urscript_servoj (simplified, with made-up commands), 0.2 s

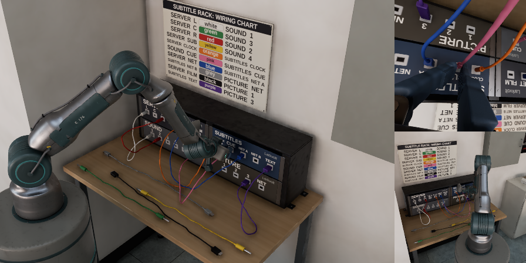R joints 44 48 104 -59 -40 38, 633 -388 180, 85 -5 -52, 15 98 14, 9. Torso joints 232. Base. Camera -738 -980 1170, 76 40 -52, 46 -89 -1
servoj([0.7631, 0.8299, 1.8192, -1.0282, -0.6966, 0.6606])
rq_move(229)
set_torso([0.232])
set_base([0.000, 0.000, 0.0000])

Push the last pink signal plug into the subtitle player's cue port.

servoj([0.7574, 0.8394, 1.7975, -1.0346, -0.6889, 0.6743])
rq_move(235)
set_base([0.000, 0.000, 0.0001])
